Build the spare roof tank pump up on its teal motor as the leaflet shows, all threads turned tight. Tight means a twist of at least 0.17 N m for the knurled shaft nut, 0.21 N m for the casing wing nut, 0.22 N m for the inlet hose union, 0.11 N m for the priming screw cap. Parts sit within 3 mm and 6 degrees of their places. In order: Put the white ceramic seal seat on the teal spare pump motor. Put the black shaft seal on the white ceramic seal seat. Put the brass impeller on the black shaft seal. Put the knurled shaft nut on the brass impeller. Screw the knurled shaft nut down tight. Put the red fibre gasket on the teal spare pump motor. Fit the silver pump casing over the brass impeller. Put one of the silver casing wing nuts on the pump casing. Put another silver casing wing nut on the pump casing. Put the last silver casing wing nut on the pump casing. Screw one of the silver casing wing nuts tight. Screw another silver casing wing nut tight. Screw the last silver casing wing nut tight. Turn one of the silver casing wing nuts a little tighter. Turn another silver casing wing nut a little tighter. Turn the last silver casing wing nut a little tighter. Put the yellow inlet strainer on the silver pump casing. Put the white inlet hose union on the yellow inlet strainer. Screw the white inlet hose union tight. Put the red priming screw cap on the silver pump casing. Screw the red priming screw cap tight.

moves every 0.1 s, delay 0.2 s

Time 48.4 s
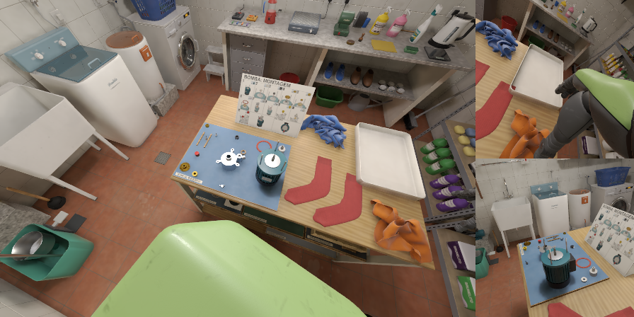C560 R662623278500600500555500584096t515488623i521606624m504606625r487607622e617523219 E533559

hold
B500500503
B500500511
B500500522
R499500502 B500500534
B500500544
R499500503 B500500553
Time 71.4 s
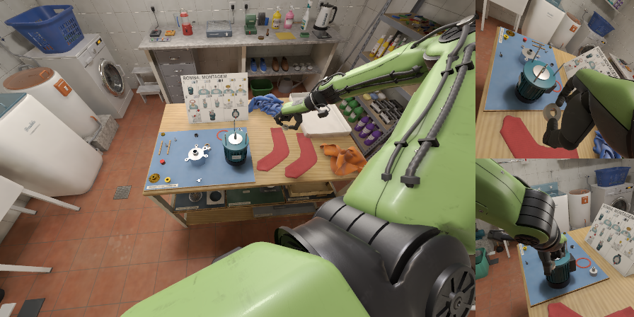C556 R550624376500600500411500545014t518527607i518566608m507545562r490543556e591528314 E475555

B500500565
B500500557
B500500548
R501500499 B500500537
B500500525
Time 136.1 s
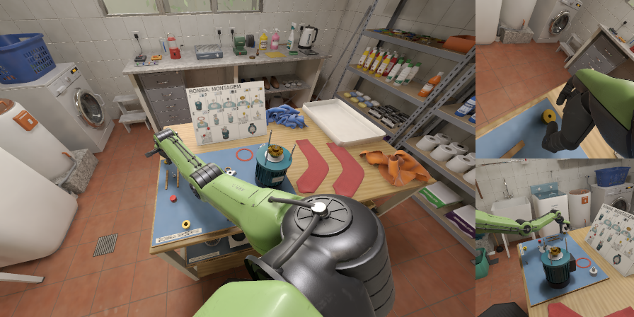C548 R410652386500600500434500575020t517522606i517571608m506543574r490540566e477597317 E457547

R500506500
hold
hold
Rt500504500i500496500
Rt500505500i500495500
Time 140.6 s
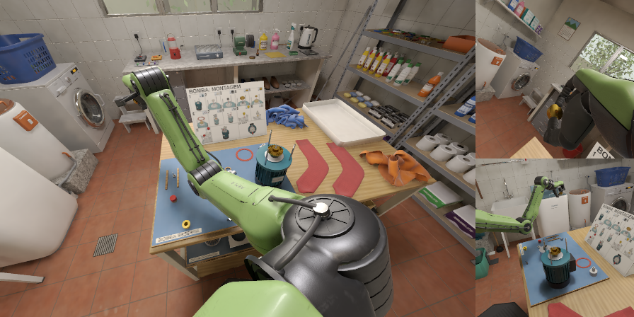C548 R410572386467587537442450565010t518529606i518564608m506544563r490543556e477595318 E457547

hold
B500500495
B500500487
B500500476
R502499500 B500500465
B500500456
R501500500 B500500448
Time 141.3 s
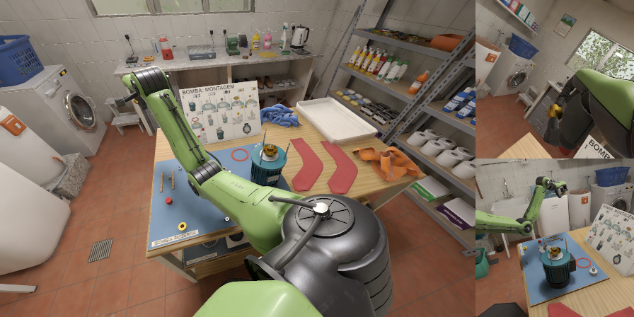C548 R410572386467587537442450565010t518529606i518564608m506544563r490543556e476595317 E457547

R501500500 B500500441
B500500434
B500500429
B500500425
R501500500 B500500422
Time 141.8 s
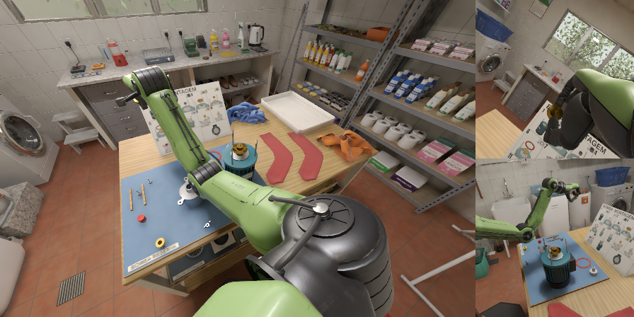C548 R411572386467587537442450565010t518529606i518564608m506544563r490543556e475595317 E457547

B500500419
B500500418
B500500419
R500499500500500500500 B500500421
B500500424
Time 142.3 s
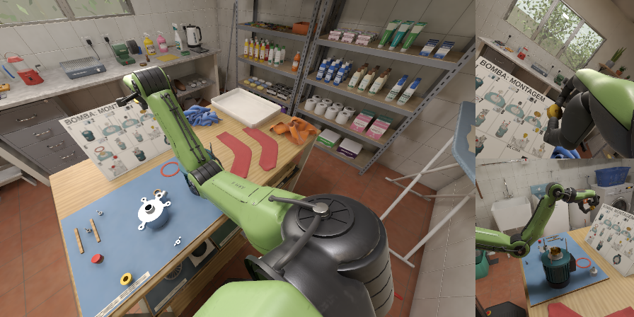C548 R411573386467587537443450565010t518529606i518564608m506544563r490543556e474595317 E457547

B500500429
B500500434
B500500441
B500500449
R499500499 B500500457
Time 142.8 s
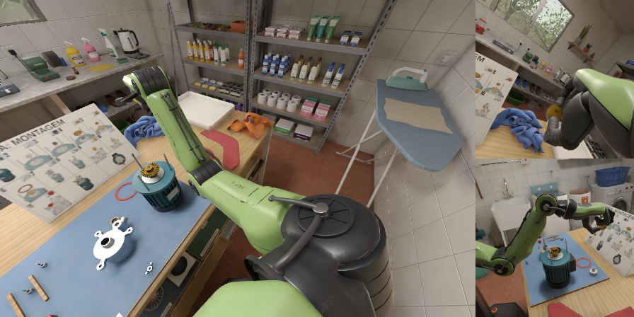C548 R411572386467587537443450565010t518529606i518564608m506544563r490543556e475595317 E457547

Rt499504498m500501499 B500500466
B500500476
B500500486
R498500499 B498500494
B489500499
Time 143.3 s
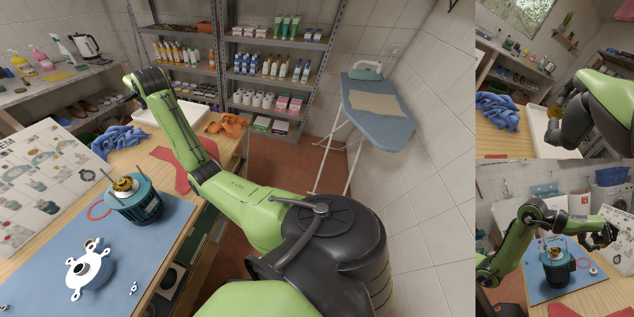C548 R410572386467587537442450565010t517529607i518564608m506545562r490543556e476595318 E457547

R500499499501500500500 B475500501
B461500501
B450500500
B444500500
B444500500
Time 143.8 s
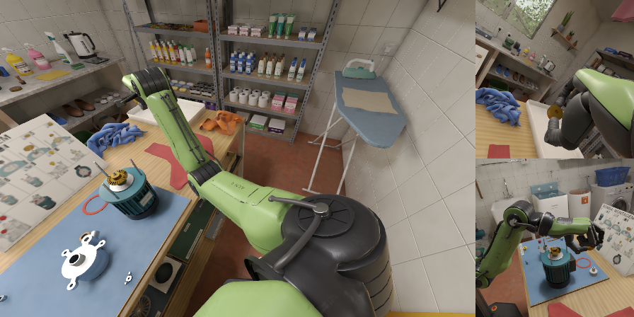C548 R410573386467587537442450565010t517529607i518564608m506545562r490543556e475595319 E457547

B450500500
B460500500
R498501502 B473500500
B488500501
B498500509
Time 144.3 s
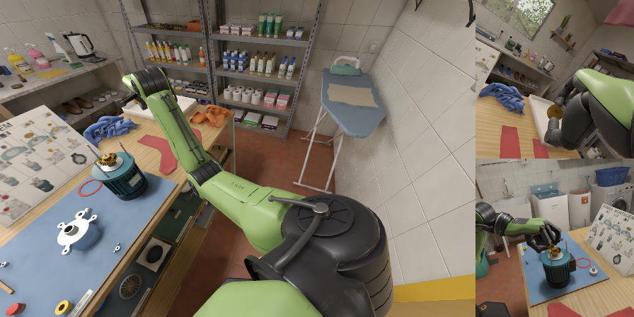C548 R410572386466586538442450564010t517529607i518564608m506545562r490543556e475596320 E457547

B501500523
R497501500 B501500539
R499498497500500500500 B500500552
R499498497 B500500562
B500500569
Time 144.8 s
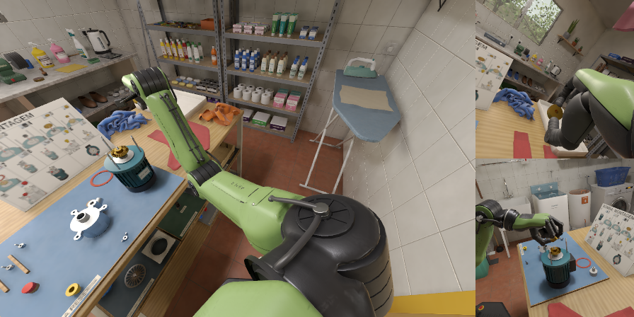C548 R410572386466587537442450564010t517529607i518564608m506545562r490543556e479595318 E457547

B500500571
B500500570
B500500564
B500500554
B500500541
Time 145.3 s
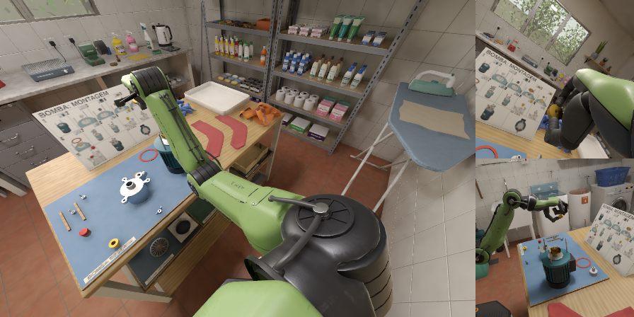C548 R410572386467587537442450564010t517529607i518564608m506545562r490543556e479595318 E457547

R501500500 B500500527
R502500500
R502500501
hold
hold
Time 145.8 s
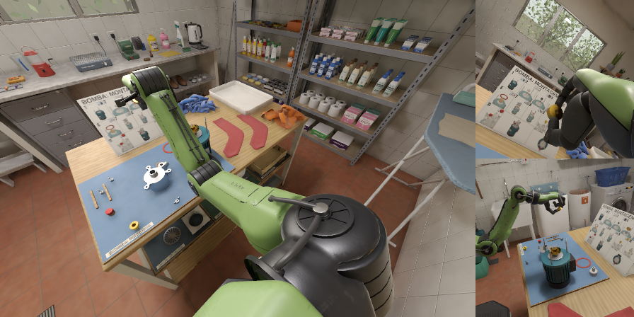C548 R410572386467587537442450565010t517529607i518564608m506545562r490543556e477595318 E457547

hold
hold
E508497
E528488
E552478
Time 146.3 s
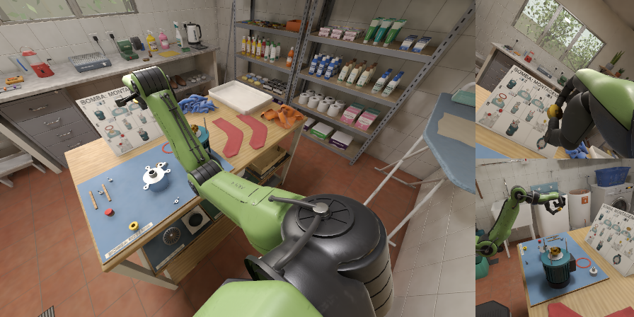C548 R410572386467587537442450565010t517529607i518564608m506545562r490543556e477595318 E457547

R500500500 E562473
E550479
hold
hold
hold
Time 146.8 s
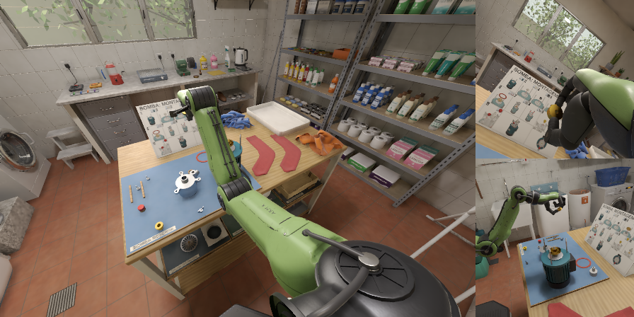C542 R450575402477587544460450577010t517529607i518564608m506545562r490543556e499597319 E471541

hold
hold
hold
R511504499499502499500
R524509497498504499500
R534516496495507498500
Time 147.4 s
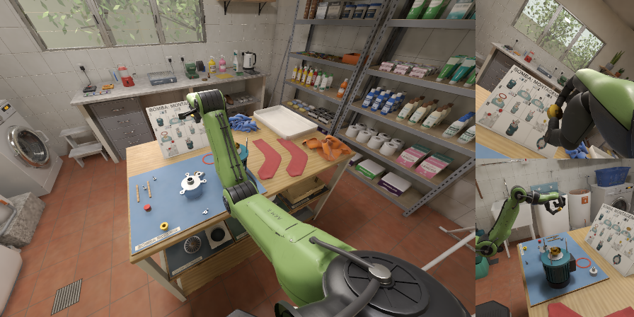C541 R455575403478587545462450578010t517529607i518564608m506545562r490543556e501598319 E473541

R539522496493508498500
R539523497491509497500
R537522498489509496500
R531518499488508496500
R525514499486507496500
